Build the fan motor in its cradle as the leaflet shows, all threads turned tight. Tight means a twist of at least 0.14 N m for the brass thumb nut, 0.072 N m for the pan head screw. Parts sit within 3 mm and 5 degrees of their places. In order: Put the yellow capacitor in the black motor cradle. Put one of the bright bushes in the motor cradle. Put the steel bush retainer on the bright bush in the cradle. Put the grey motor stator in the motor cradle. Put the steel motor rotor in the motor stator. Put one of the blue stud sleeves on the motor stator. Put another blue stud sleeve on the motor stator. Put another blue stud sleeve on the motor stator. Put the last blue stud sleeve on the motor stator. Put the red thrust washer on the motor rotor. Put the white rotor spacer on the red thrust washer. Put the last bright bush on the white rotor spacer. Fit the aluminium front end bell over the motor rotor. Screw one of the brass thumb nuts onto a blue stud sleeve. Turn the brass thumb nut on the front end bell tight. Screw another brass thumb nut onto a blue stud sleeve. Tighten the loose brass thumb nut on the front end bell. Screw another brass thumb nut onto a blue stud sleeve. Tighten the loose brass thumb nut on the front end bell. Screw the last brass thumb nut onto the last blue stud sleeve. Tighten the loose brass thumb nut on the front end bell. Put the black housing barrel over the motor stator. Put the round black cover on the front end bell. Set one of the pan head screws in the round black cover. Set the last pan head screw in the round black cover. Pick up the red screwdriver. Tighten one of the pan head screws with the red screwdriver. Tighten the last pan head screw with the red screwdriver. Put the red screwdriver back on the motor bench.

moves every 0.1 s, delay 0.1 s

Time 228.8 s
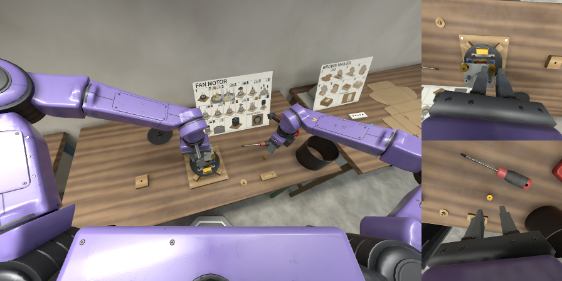C558 R572651336500600500575500566036e623568275 L486631315501600500402501479023e412538299 E500557

R496546501500445500500 L500500499499422500500
R496542502500450500500 L500500500499422500500
R497532501500461500500 L500500500499422500500
R498520501 L500500500500422500500
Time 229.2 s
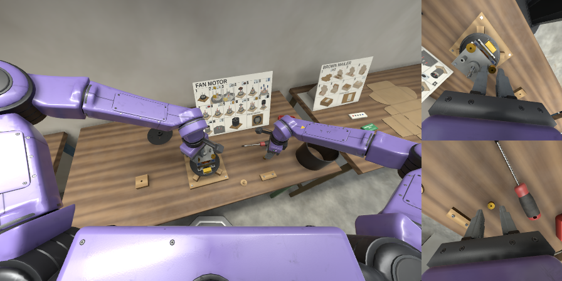C558 R571665337500600500527500596036e619571280 L486631315501600500449500414023e412539299 E500557

L500500500500422500500
L500500499500422500500e500500500
L500500499499422500500
L499500500499422500500
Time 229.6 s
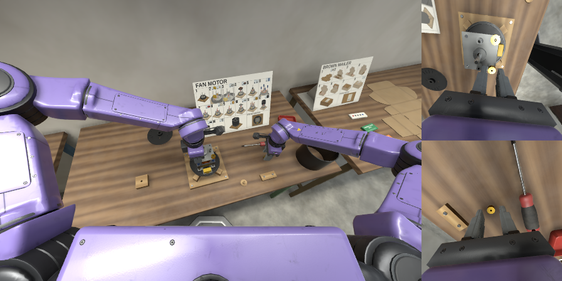C558 R570669337500600500512500599036e618572282 L486631315501600500528500404023e411540300 E500557

L499500500499422500500
L499500501499422500500
L500500500499423501500
L500500500499423501500
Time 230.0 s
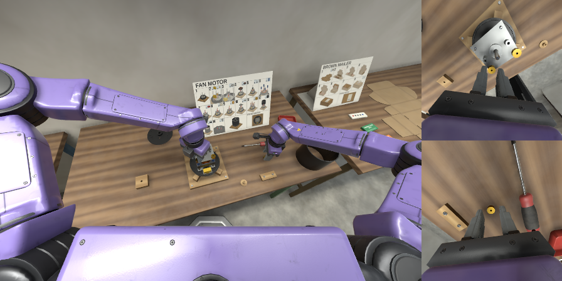C558 R570669337500600500512500599036e618572282 L485631315501600500589499455023e410541300 E500557

L500500500500423501500
L500500500500422500500
L500499500500422500500
L500500499500422500500
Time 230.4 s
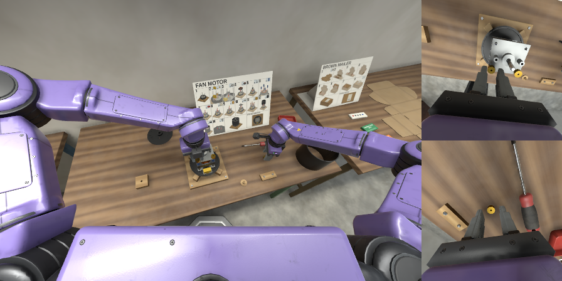C558 R570669337500600500513500599036e618572282 L485631315500600500594500534023e410542300 E500557

L500500499499422500500
L500500499499422500500
L500505500499426500500
L500514500499434500500
